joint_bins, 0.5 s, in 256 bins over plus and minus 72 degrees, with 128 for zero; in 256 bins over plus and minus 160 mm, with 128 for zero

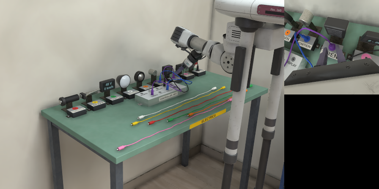R joints 2 99 115 82 -63 -85 -119, 827 -286 67, 58 34 -74, 51 -86 0, 26. Torso joints 667. Base. Camera -554 1283 732, 68 -63 -37, -67 -74 1

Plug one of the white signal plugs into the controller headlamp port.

116 132 94 124 83 119 153 61 129 128 128 128
